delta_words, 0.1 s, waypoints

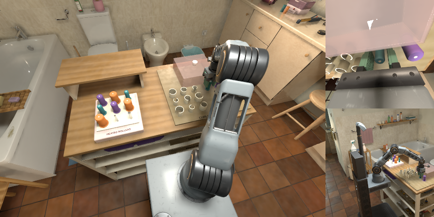R 274 564 575, -1 100 0, 97 1 23, 34. Base. Camera 620, 0 82 57, 100 0 0

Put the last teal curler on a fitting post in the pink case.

R up 1 tipaway 0 close 34 B500500500
